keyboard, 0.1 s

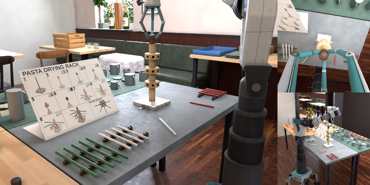R 68 99 1301, 0 100 0, 90 0 44, 32, tips 0 -22 199, 19 10 199, -20 13 199. Base. Camera 470, 0 29 96, 100 1 0

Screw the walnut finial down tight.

> e12 x15 index -1 1 0 middle 0 -1 0
